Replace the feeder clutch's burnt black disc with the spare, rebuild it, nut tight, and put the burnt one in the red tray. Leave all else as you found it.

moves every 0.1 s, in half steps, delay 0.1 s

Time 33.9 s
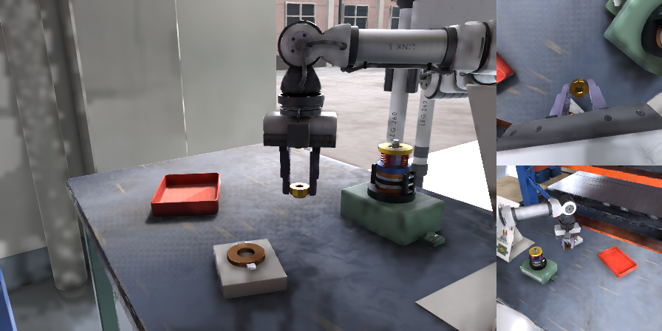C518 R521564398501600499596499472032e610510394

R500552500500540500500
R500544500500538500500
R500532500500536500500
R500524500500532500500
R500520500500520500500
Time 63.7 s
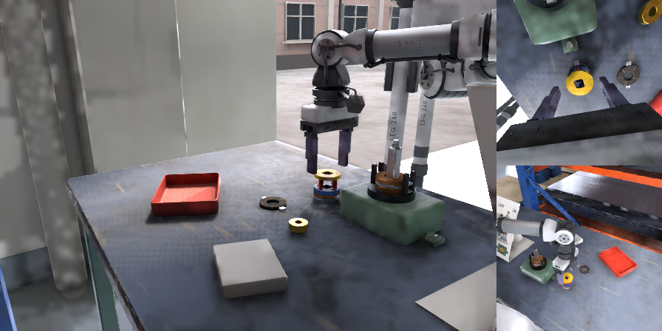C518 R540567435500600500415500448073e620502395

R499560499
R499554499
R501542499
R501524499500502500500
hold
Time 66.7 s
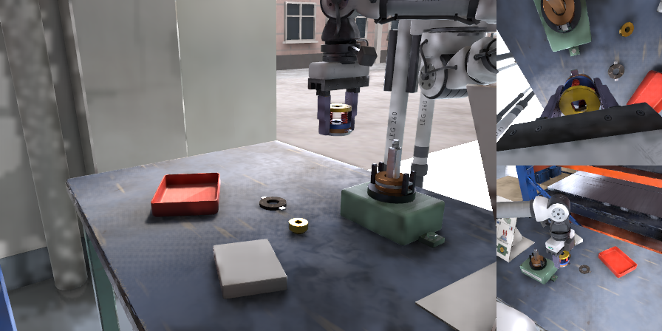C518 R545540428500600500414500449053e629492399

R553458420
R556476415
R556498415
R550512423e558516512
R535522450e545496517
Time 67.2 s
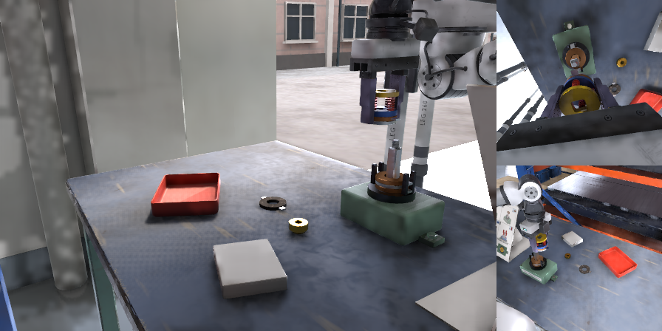C518 R559535407500600500414500449053e646496401

R517524474e526492511
R506516491e510496504
hold
hold
hold
R499506501
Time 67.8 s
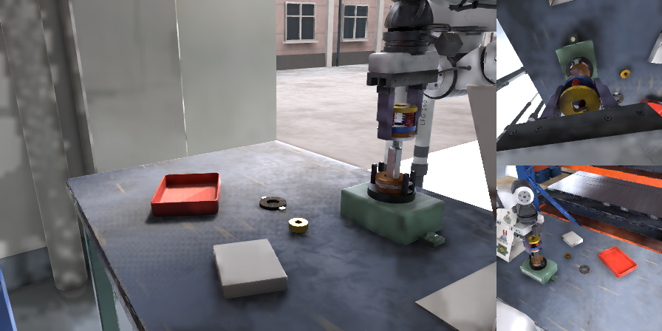C518 R561539403500600500414500448053e650495403

R500516500
R500522500500502500500
R500524500
R500524500
R500526500
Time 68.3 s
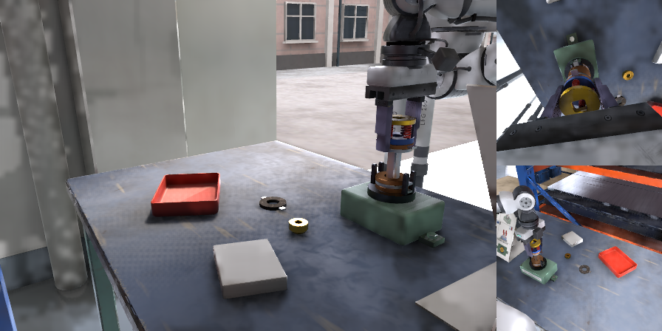C518 R561546403500600500414500449053e650498402

R501526501
R501524501
R500524500
R500526500
R500524500
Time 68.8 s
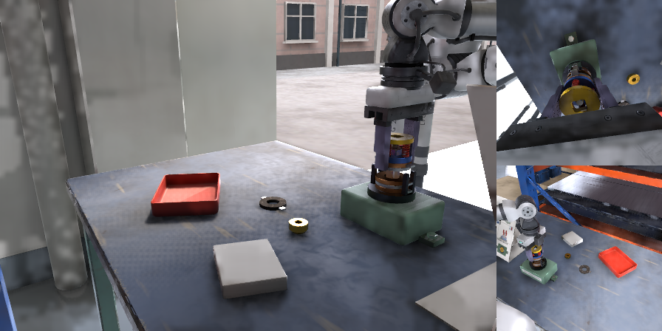C518 R561554403500600500414500449053e650502401

R501518501
R501508501
hold
hold
R500502500500500500514
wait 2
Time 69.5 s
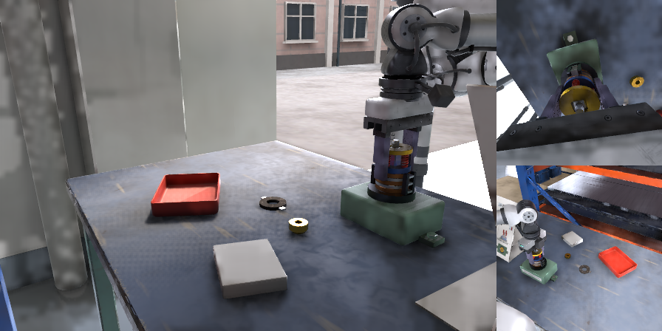C518 R561556403500600500414500449053e651503401

hold
hold
hold
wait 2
R500484500
R500466500
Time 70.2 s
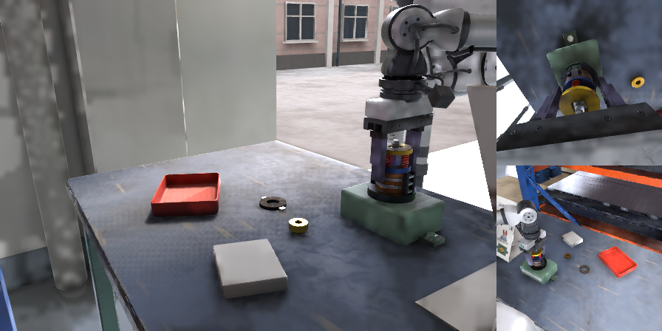C518 R561555403500600500414500449067e651503401

R500446503
R499434501
R499432501500494500500
R497440503500488500500
R492458500500478500500
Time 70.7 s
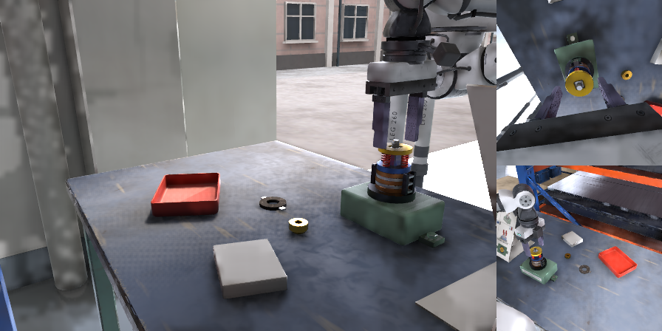C518 R561538404500600500417500444067e649495403

R486474497500470500485
R475482495500464500500
R466486495500462500500
R458490495500462500500
R455494495500464500500
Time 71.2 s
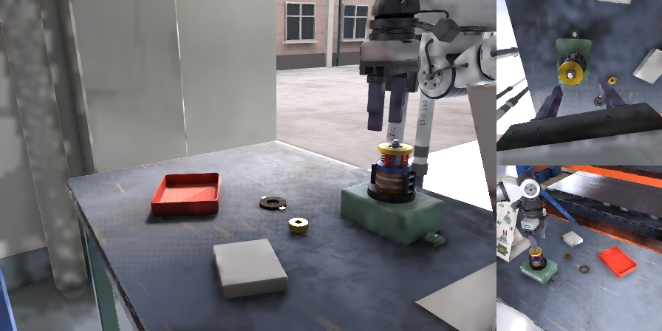C518 R554535403501600500438500422052e642488403

R453496493500464500500
R452500492500464500500e455498492
R452502492499464501500e453514485
R453504493499464501500e453510488
R453506493500464500500
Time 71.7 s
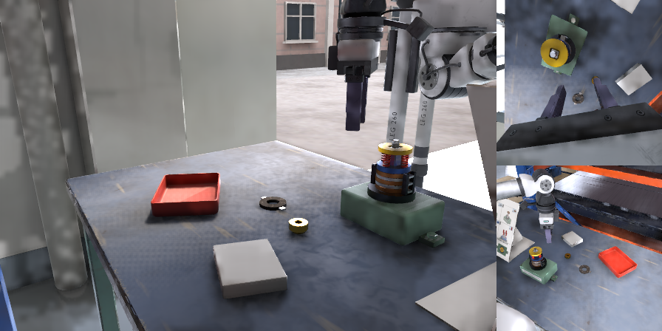C518 R540535400501600500471500404052e630488400

R453510493500464500500
R453514493499462501500
R456518493499462501500e459514493
R460524495500464500500e460532486
R463530495500464500500e465526490
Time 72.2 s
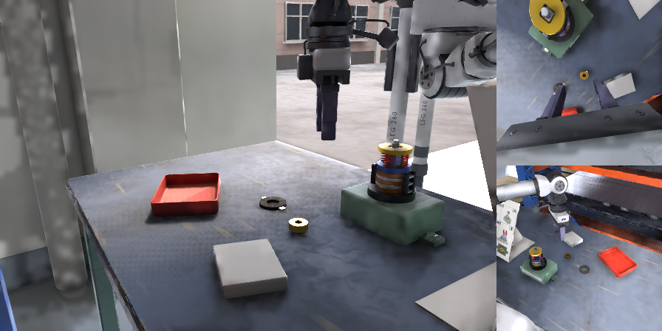C518 R529539399501600500502500400052e618490399

R466536495499464501500
R473538496499464501500
R479542496500464500500
R482544496500464500500
R487546499500464500500
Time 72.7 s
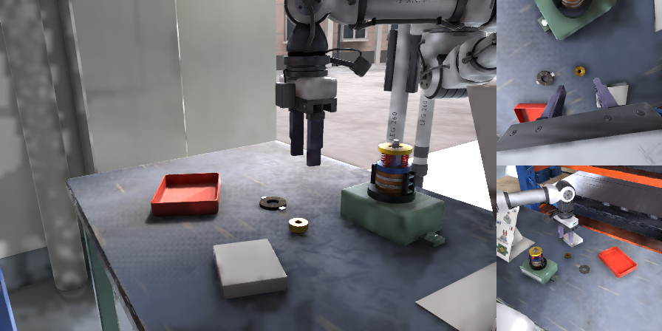C518 R521551398501600500538500408052e611493398

R493548499499462501500
R496548499499462501500
R499546499500464500500
R500544500501464501500
R500540500500464500500
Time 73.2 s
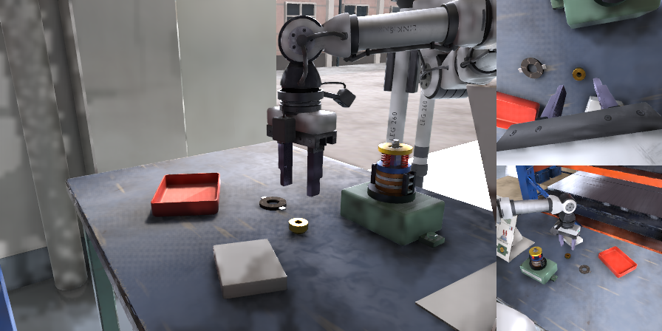C518 R521563398500600500567500426052e610497397

R500530500500464500500
R500524500500464500500
R500516500500464500500
R500510500500466500500
R499504499499478501500
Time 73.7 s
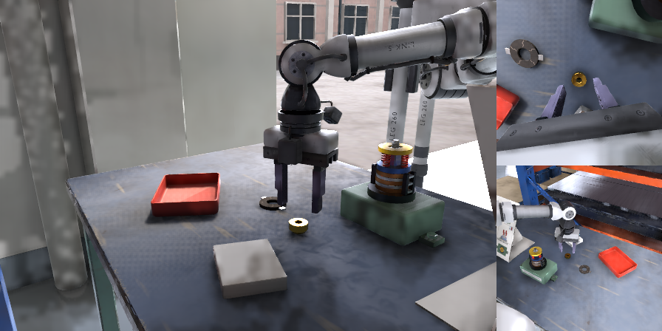C518 R521568398500600500587500451052e610497397

hold
hold
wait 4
R500508500
R500520500
R501534501
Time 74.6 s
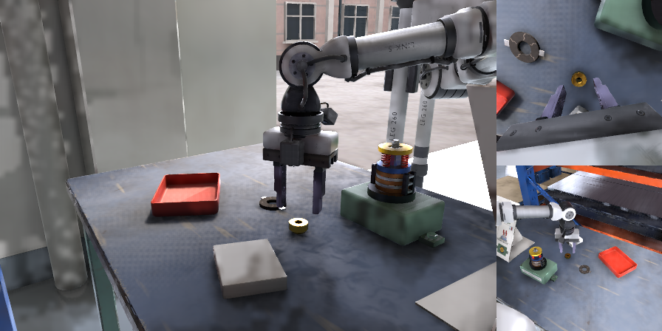C518 R521569398500600500588500452052e610498396

R501542501
R500536500
R500526500
hold
R499504501
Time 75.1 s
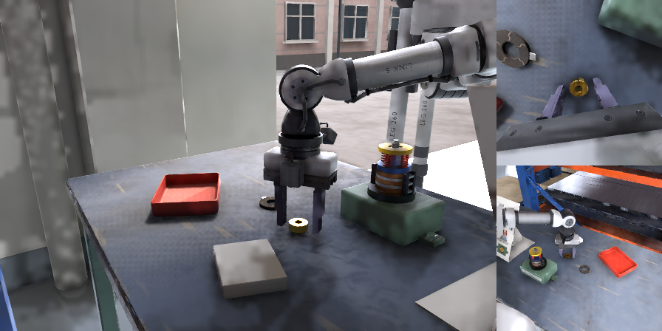C518 R521578398500600500588500452052e609501396

hold
R500500500500500500475
hold
hold
hold
hold
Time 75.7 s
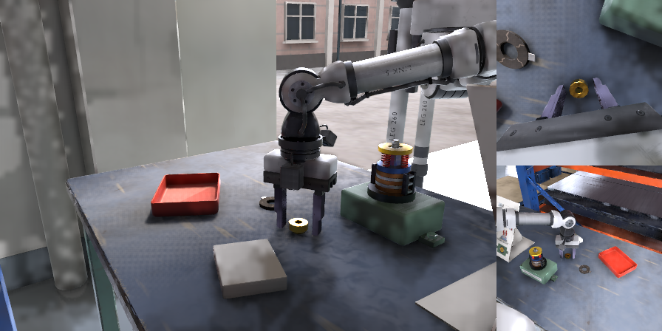C518 R521578398500600500588500452034e609501396

hold
hold
hold
R500500500500500500495
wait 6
R500486500500498500500
R500472500500494500500
R500458500500482500500
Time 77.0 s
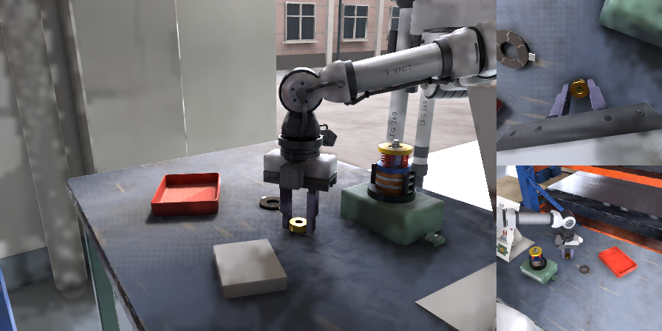C518 R521576398500600500588500453031e609500396

R500450500500470500500
R500444500500464500500
R500440500500464500500
R501440501501464499500e504478507
R501440501501464499500e506498500
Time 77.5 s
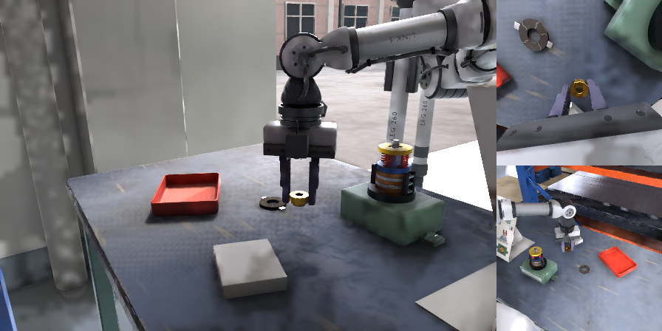C518 R521560398500600500599500483031e610492398

R506442503500464500500e508504497
R510442501500464500500e511504497
R517442503500464500500e516492501
R523444503500464500500
R528448505500464500500e528476508
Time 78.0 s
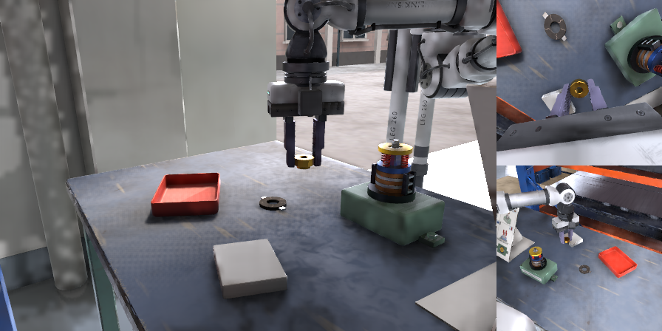C518 R524545398500600500598500517031e614490398

R535454507501464499500e533496501
R544462507501464499500e538498501
R550468507500464500500
R554474508500464500500
R557482508501464499500
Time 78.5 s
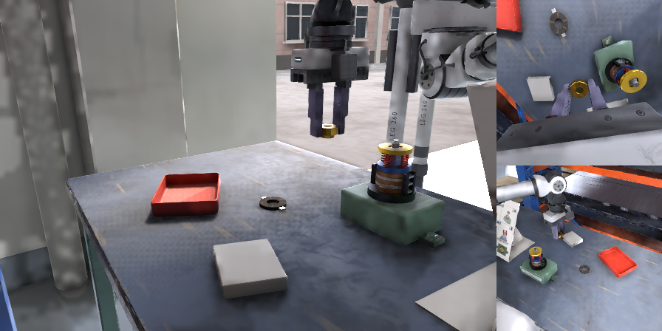C518 R536535400500600500587500549031e625487400

R558490507501464499500e554510502
R558492509500464500500e554520500
R559498508500464500500e557508508
R559500508501464499500e557494517
R557506508501464499500
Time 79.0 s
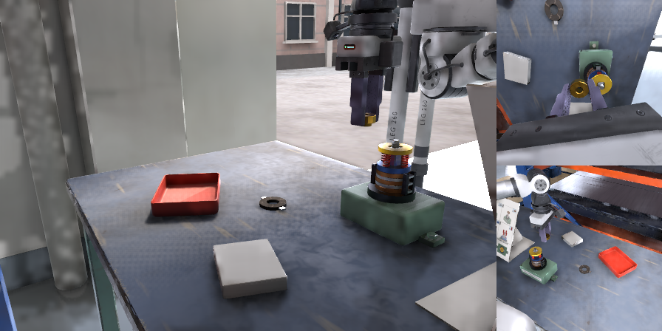C518 R550533402500600500568500573031e641488403

R550512507500464500500
R537518505500464500500
R524520504501464499500
R513518501501464499500
R504514499500466500500
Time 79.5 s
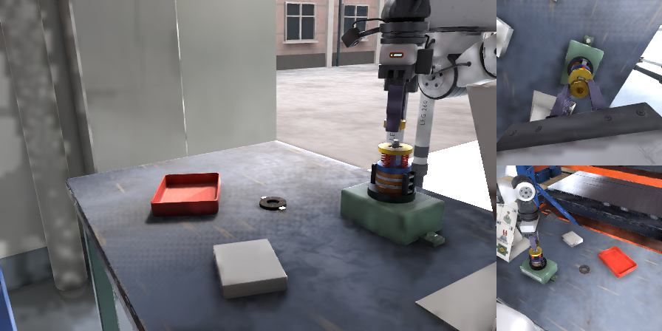C518 R561537404500600500540499592031e650486407

R500506500500480500500
hold
R500500500500498500500
hold
hold
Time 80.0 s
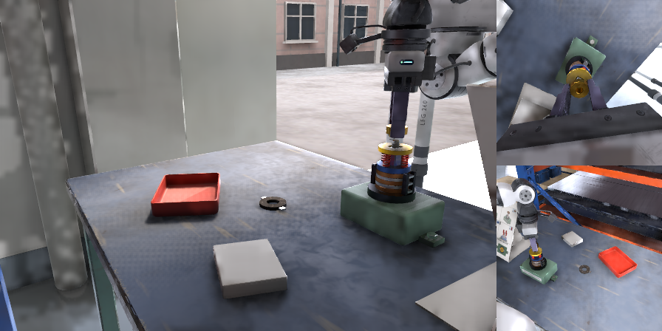C518 R561539404500600500527500596031e650484407

R500502500
R500506500
R500510500
R500510500
R500510500
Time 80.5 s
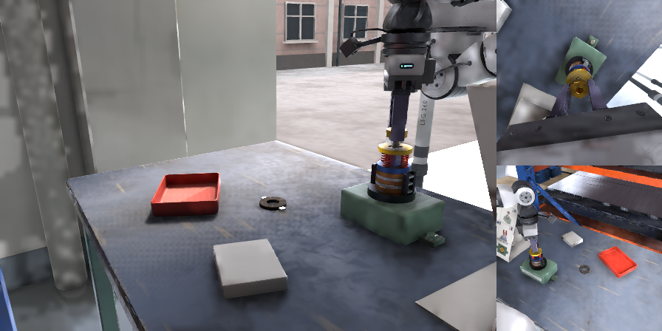C518 R561541404500600500527499596031e650485407

R500508500
R500504500
hold
hold
R500502500500548500504e498528487
R500502500500594500500
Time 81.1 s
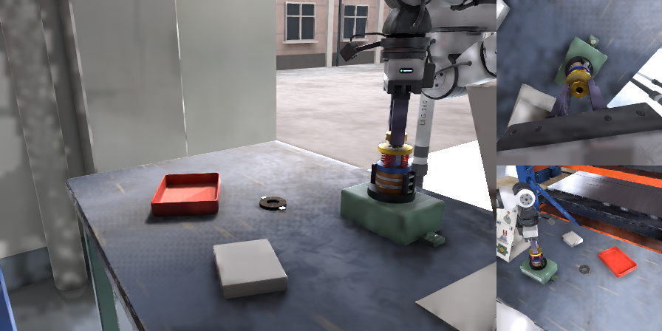C518 R561542404501600500539500592031e650487406

R500502500500612500500
R500502500501614501500
R500502500501614501500
R500502500500612500500e497528489
R500502500501614501500e497516494
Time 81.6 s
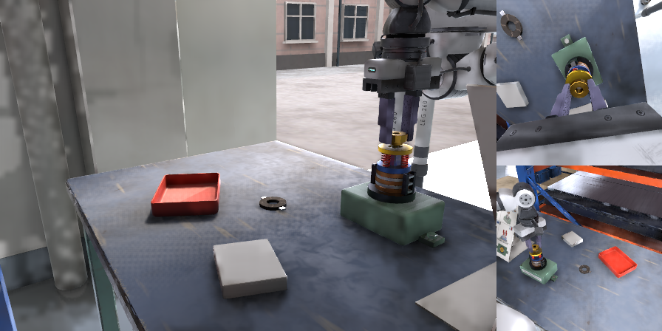C518 R561542404501600500600499502031e649498402

R500502500501614501500e499514496
R500502500500612500500e500502500
R500502500501612501500e500502500
R500502500501614501500e503496503
R500502500501614501500
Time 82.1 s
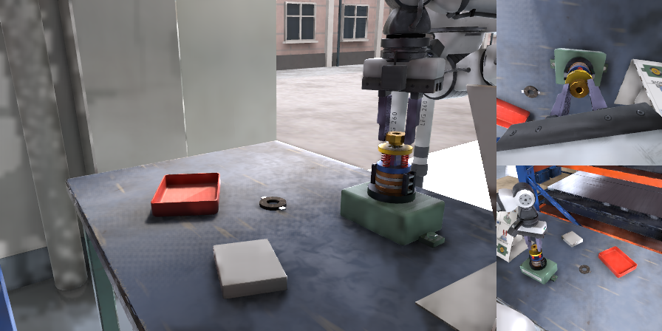C518 R561542404501600500561500420031e649499401

R500502500501612501500e500500500
R499502501501612501500e501504499
R499502501501614501500e503494503
R499502501501614501500
R499502501501612501500e500502500
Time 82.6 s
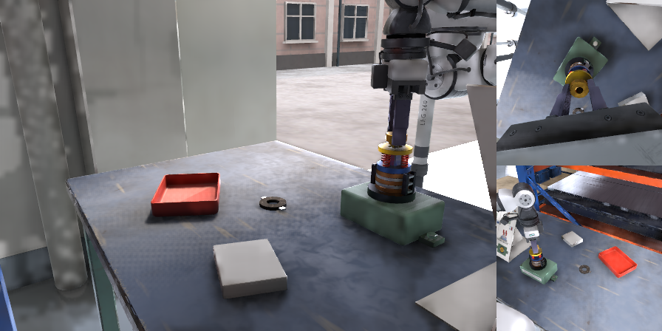C518 R561542404500600499462500408031e649499401

R499502501503612500500e500500500
R499502501503614500500e501496501
R499502501503614500500e499502499
R500502503501614499500e499510496
R500502503500614500500e499504499
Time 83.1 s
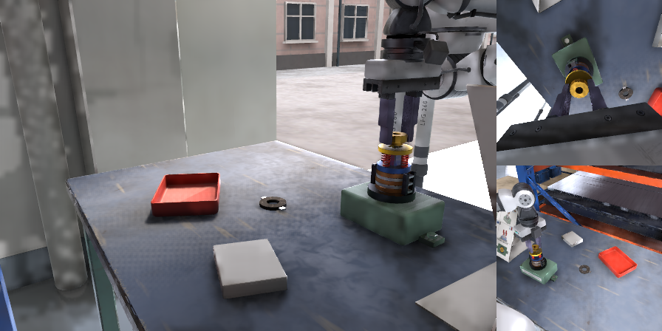C518 R561542403500600500400500497031e649500401

R500502503501612499500e500498500
R500502503501612499500e501494501
R501502501500614500500e497508497
R501502501500614500510e500500500
R501502501501614499509e499504499
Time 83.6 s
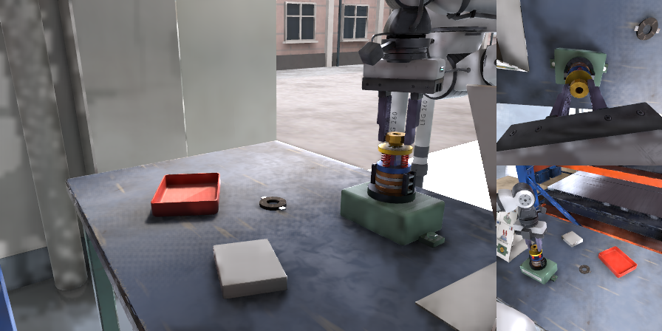C518 R561542404500600500439500579031e649500401

R501502501500606500500
R501502501500566500500
R500502500500524500500
hold
hold
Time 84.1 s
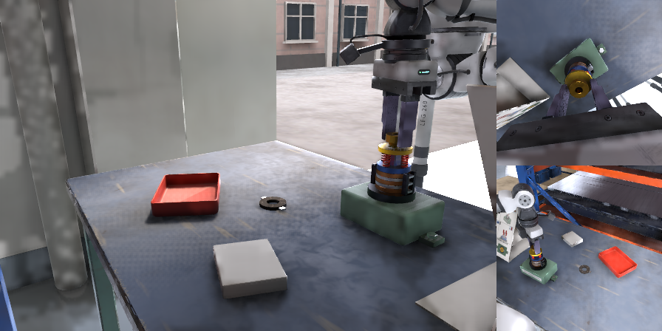C518 R561542404500600500484500599040e649503400

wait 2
R500498500500454500500
R500498500500408500500
R500500500500388500500e509452517
R500500500500388500500
R500500500500388500500
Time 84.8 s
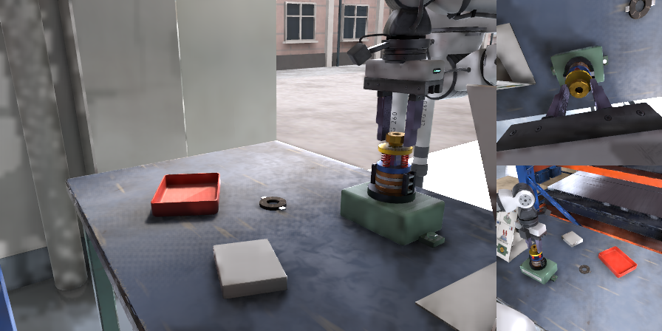C518 R561542404500600500422500562040e650494403

R500500500500388500500
R500500500500388500500e501486507
R500498500500388500500e499508496
R500500500500388500500e500506497
R500500500500388500500e500500500
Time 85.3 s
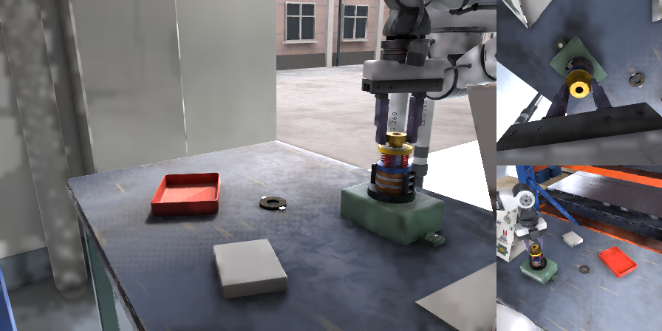C518 R561542404500600500403500474040e650490405

R500500500500386500500e501498501
R499500499500386500500e499502499
R500500500500388500500e500500500
R500500500500388500500e500502500
R500500500500388500500e501496501
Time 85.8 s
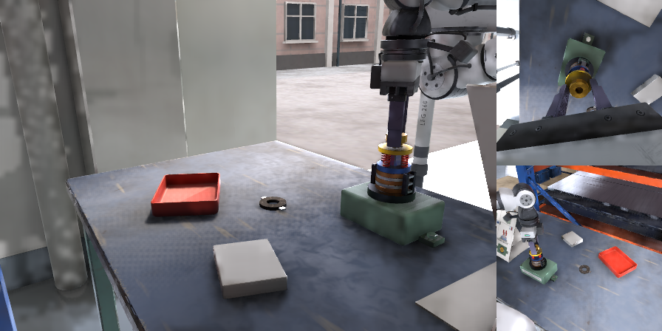C518 R561542404501600500484500401040e650490405

R500500500500388500500e500500500
R500500500500388500500e501498501
R500500500500388500500e500508497
R500500500500388500500e501498501
R499500501500388500500e499502499
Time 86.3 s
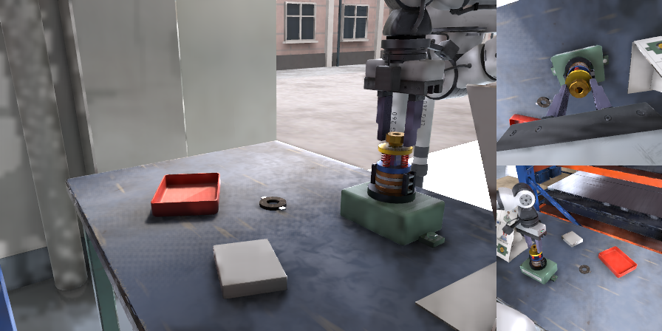C518 R561542404500600500570500428040e650490405

R500500500499386499500e499494501
R500500500500386500500e499502499
R500500500500388500500e500494503
R500500500500388500500e500502500
R500500500500388500500e500494503
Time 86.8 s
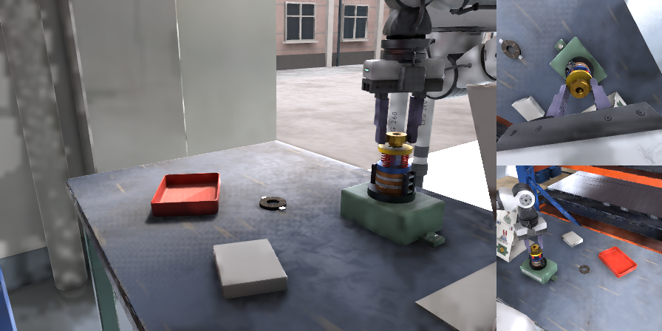C518 R561542404500600500594500534040e650490405

R500500500500388500486e499502499
R501500501500388500500e500494503
R500500500500394500500
R500500500500432500500
hold
